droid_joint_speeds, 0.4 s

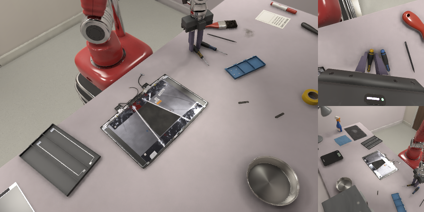R joints -43 12 125 0 44 66, 330 288 14, 0 0 -100, 39 92 0, 27. Camera 798 -412 720, -43 39 -82, 74 67 -6

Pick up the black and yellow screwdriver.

[0.00, 0.03, 0.00, 0.00, -0.03, 0.00, 0.79]
